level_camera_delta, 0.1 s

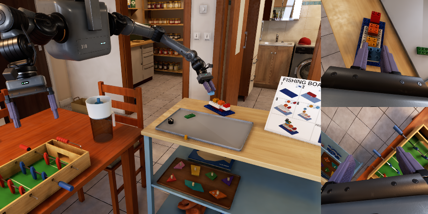R -372 283 614, 18 95 -25, -92 8 -38, 94. L 326 475 1435, 36 67 -64, -87 0 -49, 30. Base. Camera 591, -1 38 93, 100 2 0

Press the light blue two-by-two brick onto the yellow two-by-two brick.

R500500500 L507502503501500500470 B500500500
